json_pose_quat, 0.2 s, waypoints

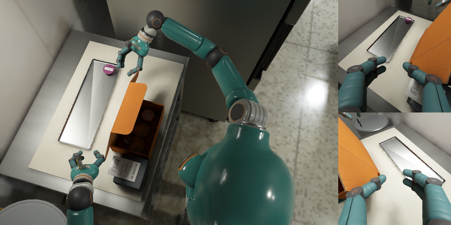R 536 -338 187, 35 65 -67, 89 -47 1, 36, tips 0 -27 145, 12 26 146, -12 26 146. L 524 46 188, 38 -64 -67, -86 -51 0, 36, tips 0 27 146, 12 -26 146, -12 -27 146. Base. Camera 173 194 1186, 12 -37 -92, -95 -32 1
{"right": {"position": [0.536, -0.338, 0.187], "rotation": [0.205, -0.782, -0.474, -0.349], "gripper": 0.036, "thumb": [0.000, -0.027, 0.145], "index": [0.012, 0.026, 0.146], "middle": [-0.012, 0.026, 0.146]}, "left": {"position": [0.524, 0.046, 0.188], "rotation": [0.202, 0.795, -0.452, 0.352], "gripper": 0.036, "thumb": [0.000, 0.027, 0.146], "index": [0.012, -0.026, 0.146], "middle": [-0.012, -0.027, 0.146]}, "base": [0.000, 0.000, 0.000]}

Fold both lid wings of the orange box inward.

{"right": {"position": [0.521, -0.337, 0.189], "rotation": [0.199, -0.795, -0.449, -0.356]}, "left": {"position": [0.509, 0.043, 0.189], "rotation": [0.191, 0.808, -0.427, 0.358], "gripper": 0.037, "thumb": [0.000, 0.027, 0.145], "middle": [-0.012, -0.026, 0.146]}}
